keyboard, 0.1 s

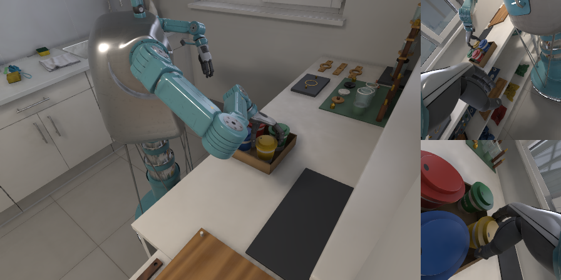R 164 649 767, 4 97 -26, 100 -2 9, 78, tips 16 1 125, 21 94 126, 4 94 126. L -64 580 1262, 0 100 0, -44 0 90, 29, tips 15 -25 124, 21 -69 125, 4 -69 125. Base. Camera 743, -5 63 78, 100 7 0

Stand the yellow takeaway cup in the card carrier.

R> x1 thumb 0 -3 0 index 0 2 0 middle 0 2 0
